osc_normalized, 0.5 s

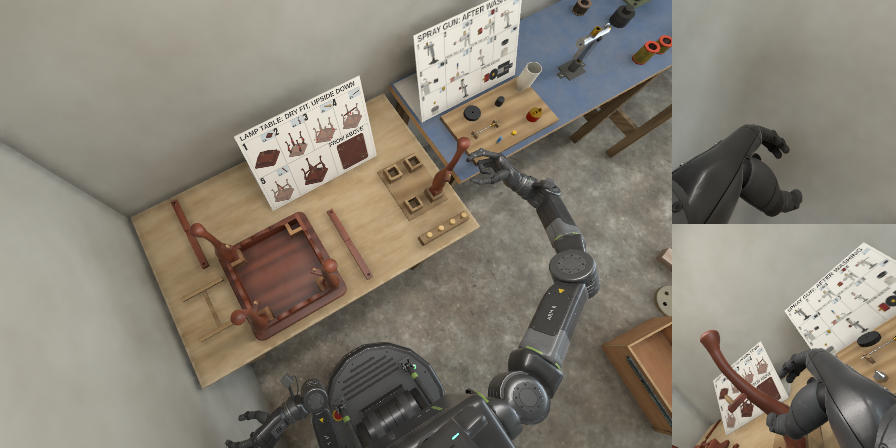R 558 -554 176, 40 91 -11, 91 -38 20, 52, tips 15 13 125, 24 80 126, 6 80 125, -10 40 66, -22 39 60. L 264 394 83, 38 82 -43, 58 -57 -58, 54, tips 15 -12 125, 24 -81 126, 6 -82 126, -10 -40 66, -21 -39 60. Base. Camera 327 57 1181, 27 -15 -95, -49 -87 0

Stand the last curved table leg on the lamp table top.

[0.101, 0.128, -0.073, -0.049, 0.008, 0.042, -0.08, 0.000, 0.000, 0.000, 0.000, 0.000, 0.000, 0.000, 0.000, 0.000, 0.000, 0.000, 0.000, 0.000, 0.000, 0.000, 0.001, 0.002, -0.001, 0.000, 0.000, 0.000, -0.14, 0.000, 0.000, 0.000, 0.000, 0.000, 0.000, 0.000, 0.000, 0.000, 0.000, 0.000, 0.000, 0.000, 0.000, 0.000, 0.000, 0.000, 0.000]
